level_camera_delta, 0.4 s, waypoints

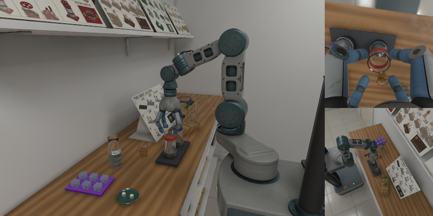R 29 393 912, -1 100 -1, -86 -1 -51, 69, tips 0 -44 157, 44 0 157, 0 44 157, -44 0 157. Base. Camera 564, -1 31 95, 100 2 0

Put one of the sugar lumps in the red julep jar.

R493476486500501500477t500513500i489500500m500489500r511500500
